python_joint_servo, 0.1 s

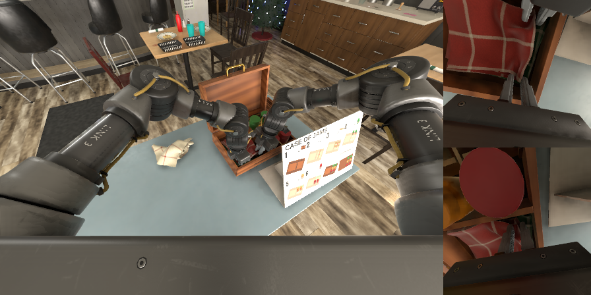R joints 94 23 -124 92 -53 4 40, 537 -187 57, 0 9 -100, -88 -48 -4, 14. L joints 90 -11 -117 84 -56 -5 123, 482 -83 57, 12 -13 -98, -88 -47 -4, 16. Torso joints 774. Base. Head 0 54. Camera 123 0 660, 58 0 -81, 0 -100 0
right.servo_j([1.633, 0.393, -2.158, 1.606, -0.922, 0.075, 0.707])
right.gripper.move(0.014)
left.servo_j([1.563, -0.183, -2.043, 1.459, -0.978, -0.088, 2.142])
left.gripper.move(0.016)
torso.move(0.774)
base.move(0.000, 0.000, 0.000)
head.move(-0.001, 0.950)

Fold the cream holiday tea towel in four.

right.servo_j([1.634, 0.390, -2.156, 1.602, -0.923, 0.078, 0.707])
left.servo_j([1.564, -0.180, -2.041, 1.457, -0.979, -0.082, 2.141])
base.move(0.000, 0.000, -0.001)
